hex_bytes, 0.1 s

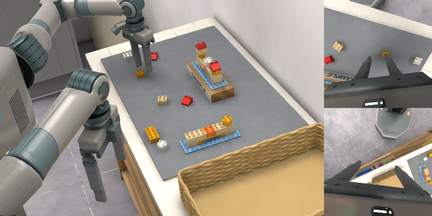R -235 892 915, 0 100 0, 27 0 96, 128. L -211 1121 1720, 1 100 0, -68 1 73, 50. Base. Camera 1931, -8 61 79, 99 13 0

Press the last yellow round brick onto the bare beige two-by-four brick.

8008008008008008000007FB8378328008008009B4800800800
